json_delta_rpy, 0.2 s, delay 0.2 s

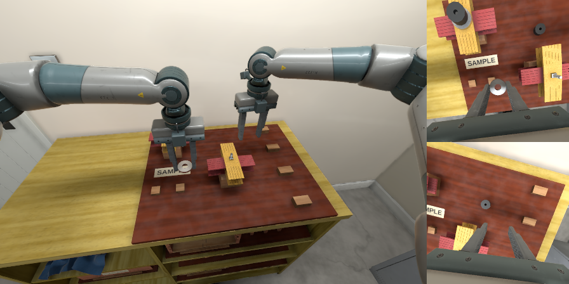R 619 -212 135, -1 1 -100, 11 -99 -1, 60. L 506 31 132, 0 1 -100, 0 -100 -1, 45. Base. Camera 139 -12 557, 73 -10 -67, -13 -99 0

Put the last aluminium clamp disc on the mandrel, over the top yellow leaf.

{"right": {"position": {"x": 11.6, "y": -12.6, "z": -17.0}, "rotation": {"roll": 0.0, "pitch": 0.1, "yaw": 1.0}}, "left": {"position": {"x": 2.9, "y": -41.7, "z": 14.4}, "grip": 0.32}}
